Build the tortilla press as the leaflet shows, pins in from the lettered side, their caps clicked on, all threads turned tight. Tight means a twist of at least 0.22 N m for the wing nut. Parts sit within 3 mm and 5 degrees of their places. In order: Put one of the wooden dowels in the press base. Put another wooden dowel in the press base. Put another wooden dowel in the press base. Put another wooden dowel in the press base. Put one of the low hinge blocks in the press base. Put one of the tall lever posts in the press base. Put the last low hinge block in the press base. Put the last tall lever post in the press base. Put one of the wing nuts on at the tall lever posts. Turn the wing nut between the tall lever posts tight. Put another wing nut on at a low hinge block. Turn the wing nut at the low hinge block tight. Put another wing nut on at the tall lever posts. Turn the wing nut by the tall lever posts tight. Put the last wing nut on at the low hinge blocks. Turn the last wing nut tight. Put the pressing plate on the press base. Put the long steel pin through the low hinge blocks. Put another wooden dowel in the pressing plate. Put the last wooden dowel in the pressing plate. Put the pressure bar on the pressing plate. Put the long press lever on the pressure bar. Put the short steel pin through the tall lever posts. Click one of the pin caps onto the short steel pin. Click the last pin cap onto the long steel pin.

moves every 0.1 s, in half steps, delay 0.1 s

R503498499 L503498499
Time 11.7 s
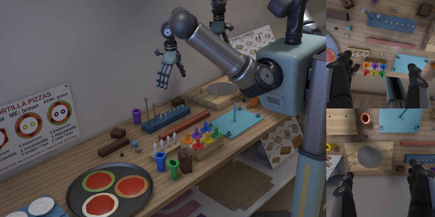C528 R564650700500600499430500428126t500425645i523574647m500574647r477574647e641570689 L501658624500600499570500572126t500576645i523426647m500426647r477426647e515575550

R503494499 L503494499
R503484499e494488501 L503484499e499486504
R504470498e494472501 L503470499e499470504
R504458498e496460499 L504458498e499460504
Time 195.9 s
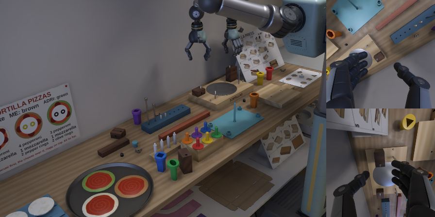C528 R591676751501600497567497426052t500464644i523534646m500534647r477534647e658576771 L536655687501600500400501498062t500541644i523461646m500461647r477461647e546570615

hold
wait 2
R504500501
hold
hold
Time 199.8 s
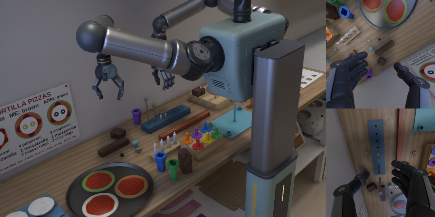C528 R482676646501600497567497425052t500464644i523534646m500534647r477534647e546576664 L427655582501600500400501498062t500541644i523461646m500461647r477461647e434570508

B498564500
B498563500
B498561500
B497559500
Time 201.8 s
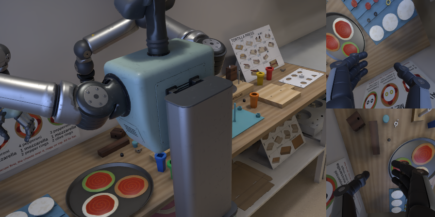C528 R411676578501600497567497425052t500464644i523534646m500534647r477534647e478576598 L356655514501600500400501498062t500541644i523461646m500461647r477461647e365570442

B500506500
hold
hold
hold
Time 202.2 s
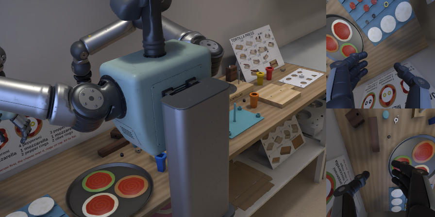C528 R410676577501600497567497425052t500464644i523534646m500534647r477534647e477576597 L355655513501600500400501498062t500541644i523461646m500461647r477461647e364570441

hold
hold
R503498502i500501500
R509498516500506500500t500496501i500504500m500504500r500504500
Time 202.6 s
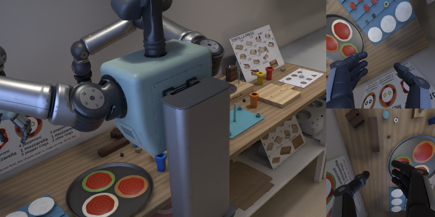C528 R410676577501600497567497425052t500464644i523534646m500534647r477534647e477576597 L355655513501600500400501498062t500541644i523461646m500461647r477461647e364570441

R517500536500516500500t500493501i500507500m500507500r500507500
R523522559500532500500
R529548575502546501500
R531562579502554501500i500502500
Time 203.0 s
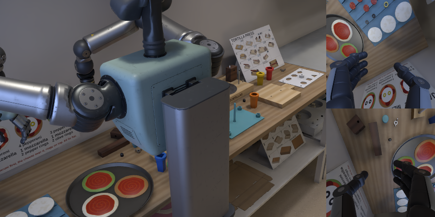C528 R414682589500600498548498412064t500459645i523540646m500540647r477540647e482581603 L355655513501600500400501498062t500541644i523461646m500461647r477461647e364570441

R530564581500554500500
R529566578500554500500
R531566576502554501500
R529566578502556501500
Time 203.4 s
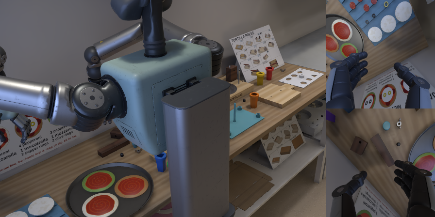C528 R419695604500600497514497401065t500458645i523541646m500541647r477541647e488592609 L355655513501600500400501498062t500541644i523461646m500461647r477461647e364570441

R528568577502554501500
R528568572502552501500
R527566564500546500500
R517552543500526500500
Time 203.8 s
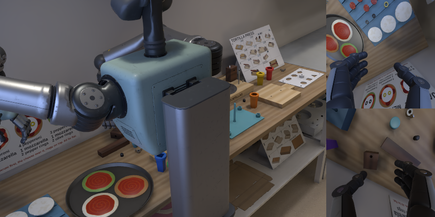C528 R424710621500600498473498404065t500458645i523541646m500541647r477541647e491604611 L355655513501600500400501498062t500541644i523461646m500461647r477461647e364570441

R508534520502508501500
R504518505e490506493
R503508499e489502495
hold
